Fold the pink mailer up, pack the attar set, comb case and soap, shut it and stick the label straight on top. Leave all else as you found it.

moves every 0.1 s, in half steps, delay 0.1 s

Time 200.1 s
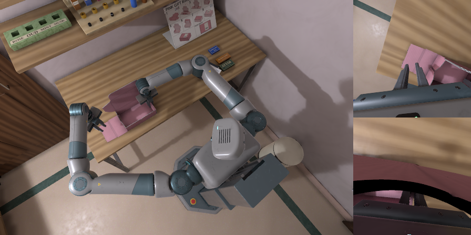C567 R462797398505600504582494557011e539723425 L393778349508600501543496590022e404725266

L470520477501552508500
L470524477501550508500
L470528478501550508500
L470542478501544508500
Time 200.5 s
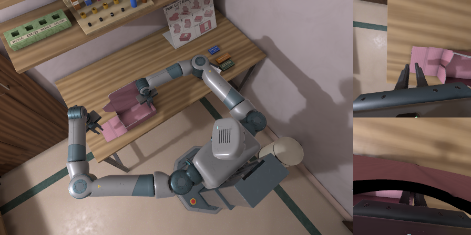C567 R462797398505600504582494557011e539723425 L388782346504600500566497575019e404726263

L474556481501536506500
L482570484500524504500
L491574489
L496554495
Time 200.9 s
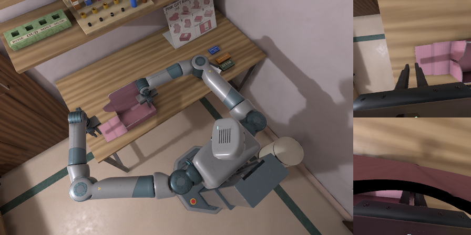C567 R462797398505600504582494557011e539723425 L383790343501600500580499560019e404730261

hold
L503510501
hold
hold
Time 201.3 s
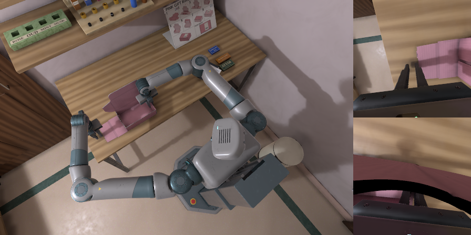C567 R462797398505600504582494557011e539723425 L382797342500600500582500558019e404732260

hold
hold
L502498499
hold
L504496498
L504496498
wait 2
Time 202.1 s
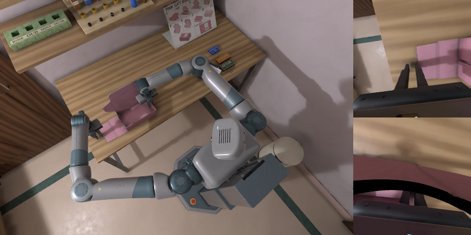C567 R462797398505600504582494557011e539723425 L383797342500600500581500558019e404732260

hold
L500510504500514500500
L498522510500526500500
L504522514500526500500
L510514513
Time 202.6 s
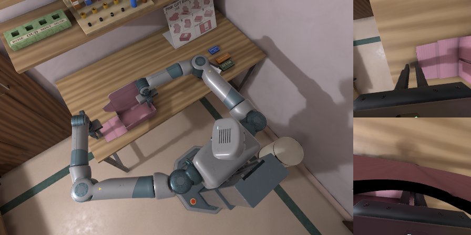C567 R462797398505600504582494557011e539723425 L382798342500600500584500554019e404733260

L510502508
L510498507503502501500
L509494505512496508500
L511488504522490514500
